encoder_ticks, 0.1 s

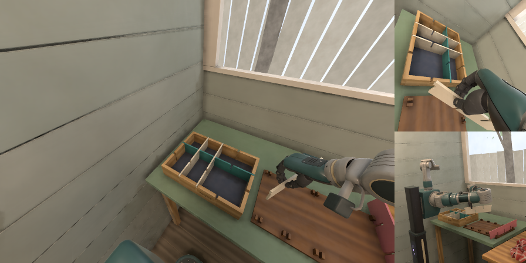R joints 100 63 -93 130 86 -56 10, 434 -90 186, 7 -5 -100, 53 85 0, 1, tips 15 40 125, 24 56 125, 7 56 126, -10 42 56, -22 42 51. Torso joints 663. Base. Camera 124 39 571, 64 39 -67, 52 -86 0
3186,2766,987,3521,3029,1412,2163,1,15,40,125,24,56,125,7,56,126,-10,42,56,-22,42,51,663,0,0,2048

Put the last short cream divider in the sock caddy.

3203,2724,970,3540,2925,1379,2357,0,17,62,116,22,46,121,6,45,120,-10,42,56,-21,41,52,663,0,0,2048
